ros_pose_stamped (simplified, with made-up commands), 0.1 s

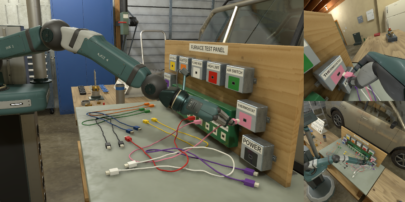R 544 720 154, -8 86 -51, 100 8 -1, 6, tips 16 31 124, 16 59 125, 7 45 63. Base. Camera 1169 291 395, -92 29 -24, 30 95 0
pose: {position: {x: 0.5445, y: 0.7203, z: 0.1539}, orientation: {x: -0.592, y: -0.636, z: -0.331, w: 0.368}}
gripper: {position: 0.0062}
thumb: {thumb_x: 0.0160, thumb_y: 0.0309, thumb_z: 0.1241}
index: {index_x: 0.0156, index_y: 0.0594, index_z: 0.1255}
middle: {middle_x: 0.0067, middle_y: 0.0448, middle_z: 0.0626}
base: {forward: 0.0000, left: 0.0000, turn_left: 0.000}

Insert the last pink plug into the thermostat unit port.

pose: {position: {x: 0.5445, y: 0.7220, z: 0.1532}, orientation: {x: -0.591, y: -0.637, z: -0.334, w: 0.366}}
gripper: {position: 0.0000}
thumb: {thumb_x: 0.0168, thumb_y: 0.0389, thumb_z: 0.1221}
index: {index_x: 0.0167, index_y: 0.0517, index_z: 0.1232}
middle: {middle_x: 0.0066, middle_y: 0.0448, middle_z: 0.0626}
base: {forward: -0.0001, left: 0.0000, turn_left: 0.000}
